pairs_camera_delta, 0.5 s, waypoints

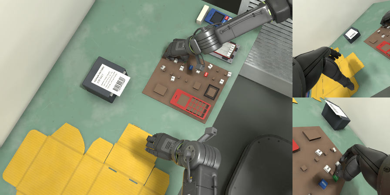R 108 -136 1284, 6 29 95, -97 -22 12, 5, tips 14 27 91, 15 52 92, 5 37 62, -8 34 56, -18 34 49. L 63 138 1002, 9 30 95, 88 43 -22, 81, tips 13 10 103, 18 -89 104, 3 -90 105, -11 -90 102, -24 -88 86. Camera 2010, -9 -30 -95

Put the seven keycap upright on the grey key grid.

R: position x=+0 y=+4 z=+8 rotation rx=+0.0 ry=-0.1 rz=+0.0 grip=+1 index index_x=+0 index_y=+0 index_z=+0 middle middle_x=+0 middle_y=+0 middle_z=+0 ring ring_x=+0 ring_y=+0 ring_z=+0 little little_x=+0 little_y=+0 little_z=-1 | L: position x=+0 y=+0 z=+0
